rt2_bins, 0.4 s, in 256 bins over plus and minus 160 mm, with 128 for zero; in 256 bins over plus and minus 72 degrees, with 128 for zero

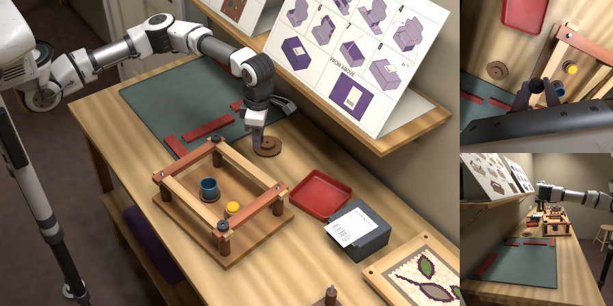R 665 -400 1004, 0 1 -100, -71 -70 0, 28. Base. Camera 49 -1279 2018, 37 61 -70, 83 -55 -4

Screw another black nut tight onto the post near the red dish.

0 119 58 118 128 128 140 219 128 128 128
